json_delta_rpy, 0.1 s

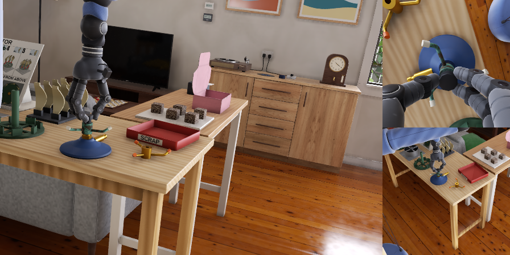R 423 -667 119, -1 1 -100, -8 100 1, 20, tips 0 -21 176, 15 21 178, -15 21 178. Base. Camera -625 -103 431, 70 -67 -26, -66 -74 12

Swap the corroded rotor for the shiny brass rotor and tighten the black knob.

{"arm": {"position": {"x": 0.5, "y": -0.1, "z": -0.1}, "rotation": {"roll": -0.5, "pitch": -0.1, "yaw": 10.3}, "grip": 0.03, "thumb": {"thumb_x": 0.0, "thumb_y": -1.0, "thumb_z": 1.0}, "index": {"index_x": 0.0, "index_y": 1.1, "index_z": 0.2}, "middle": {"middle_x": 0.0, "middle_y": 1.1, "middle_z": 1.0}}}
